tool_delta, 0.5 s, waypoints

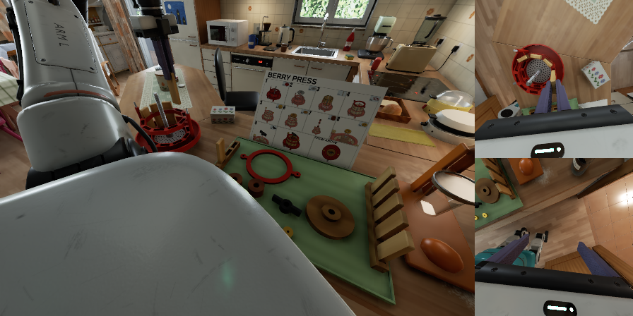R 369 124 -181, 0 100 0, 53 0 -85, 128. L -247 197 638, 0 100 0, 53 0 85, 11. Base. Head 58 44. Camera 471, 0 69 72, 100 0 0

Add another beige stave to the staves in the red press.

R500500500 L501500557500500499489 B500500500 E499500
